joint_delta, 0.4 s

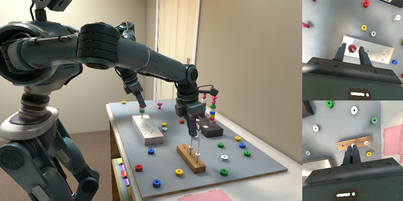R joints 102 39 -118 83 -84 61 29, 573 -236 125, 21 4 -98, 22 -97 0, 4. L joints 105 21 -117 121 -113 75 118, 413 76 125, 41 10 -91, 23 -97 -1, 40. Torso joints 422. Base. Camera 367 -906 460, 8 95 -31, 100 -8 2

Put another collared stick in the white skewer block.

R545504519527517549516496 L560542554524586530448500 B500500500
